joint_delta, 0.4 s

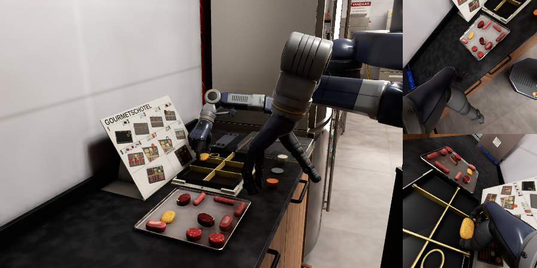R joints 71 62 -69 63 92 -81 -71, 499 -415 59, 2 3 -100, 57 82 3, 35, tips 15 10 125, 15 76 125, 6 44 64, -10 41 57, -22 41 52. L joints -44 95 67 110 -88 -112 -99, 381 231 262, -30 22 -93, -76 53 37, 96, tips 15 12 123, 21 -106 124, 4 -106 125, -13 -107 122, -28 -104 102. Torso joints 670. Base. Camera 567 792 549, -5 -95 -31, -100 6 -3

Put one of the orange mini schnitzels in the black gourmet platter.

R472509506441512479429485t500509500i501491499m500501498r499501499l500500500 B500500500
